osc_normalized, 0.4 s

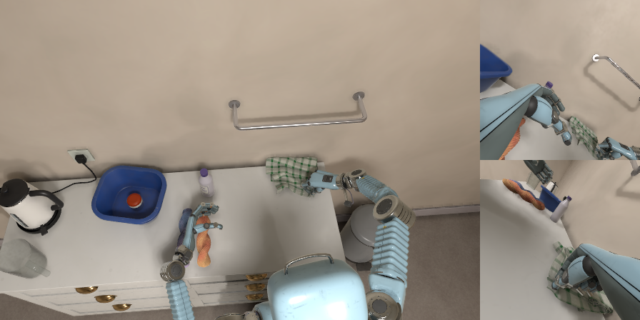R 610 -171 837, 0 0 -100, 43 90 0, 0, tips 18 79 126, 18 96 126, 7 66 82, -9 64 58, -22 62 51. L 454 233 1002, 16 -96 -24, -99 -17 0, 56, tips 16 -53 128, 25 -125 128, 6 -125 127, -11 -126 123, -28 -129 106. Camera -44 156 2232, 52 -2 -86, -7 -100 -2

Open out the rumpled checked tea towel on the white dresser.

[-0.044, 0.010, 0.126, -0.003, 0.001, -0.252, 1.00, 0.000, 0.006, -0.002, 0.000, 0.000, 0.000, 0.000, 0.000, 0.000, 0.000, 0.000, 0.000, 0.000, 0.000, 0.000, 0.000, 0.001, 0.000, 0.000, 0.000, 0.000, -0.03, 0.000, 0.000, 0.000, 0.000, 0.000, 0.000, 0.000, 0.000, 0.000, 0.000, 0.000, 0.000, 0.000, 0.000, 0.000]
